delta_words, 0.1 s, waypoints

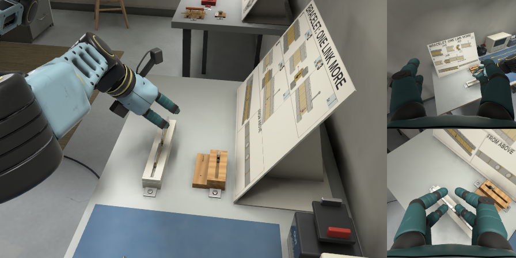R -47 435 632, 52 75 42, 63 -1 -78, 12, tips 19 -14 131, 19 14 131, -19 14 131, -19 -14 131. L -172 135 838, 89 30 -36, -41 15 -90, 112, tips 19 66 131, 19 -66 131, -19 -66 131, -19 66 131. Base. Camera 527, 2 60 80, 100 -3 0

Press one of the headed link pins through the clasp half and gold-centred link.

R near 3 tipaway 4 cw 16 tipright 7 close 1t500501500i500500500m500501500r500500500 L right 0 tipaway 0 B501500500
